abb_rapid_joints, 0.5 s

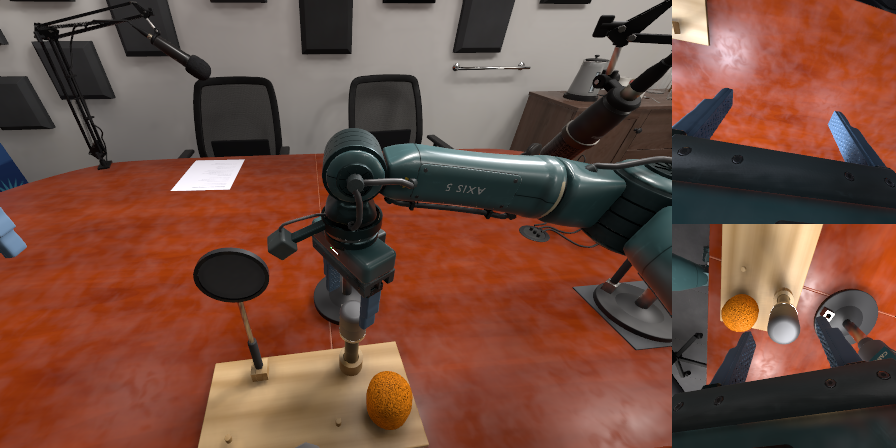R joints 91 25 -83 110 -87 97 -36, 387 -51 193, 1 0 -100, 86 50 0, 69. L joints 132 71 -110 100 -74 107 -152, 401 399 314, 0 0 -100, 0 100 0, 110. Torso joints 330. Base. Camera 117 -8 524, 81 -7 -58, -9 -100 0
T_ROB_R: MoveAbsJ [91.0,25.5,-82.6,109.8,-86.8,97.3,-35.5], vmax, fine, tool0;
T_ROB_R: g_MoveTo 69.5;
T_ROB_L: MoveAbsJ [132.0,71.4,-110.5,99.7,-73.9,107.2,-151.6], vmax, fine, tool0;
T_ROB_L: g_MoveTo 110.0;
Set_torso [330.1];
Set_base [0.0,0.0,0.0];

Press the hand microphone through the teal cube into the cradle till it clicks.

T_ROB_R: MoveAbsJ [89.0,27.0,-84.0,110.4,-89.0,95.8,-36.8], vmax, fine, tool0;
Set_base [-0.2,0.0,0.0];
